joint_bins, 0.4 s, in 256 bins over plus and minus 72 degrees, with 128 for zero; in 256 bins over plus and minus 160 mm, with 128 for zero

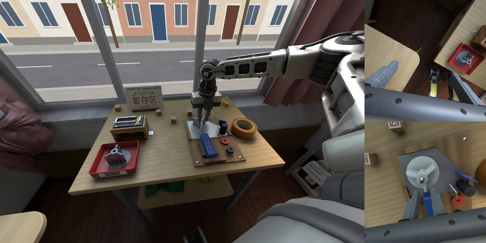R joints 113 54 -121 97 -78 76 55, 463 -299 88, 1 0 -100, -30 -96 0, 22. L joints 131 46 -119 80 117 -97 29, 480 302 272, 0 0 -100, 0 -100 0, 110. Torso joints 343. Base. Head -25 40. Camera 117 -36 426, 70 -32 -64, -42 -91 0

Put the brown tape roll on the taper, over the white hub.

137 151 129 138 124 141 95 72 128 128 128 128 128 128 128 255 128 128 128 128 128 128
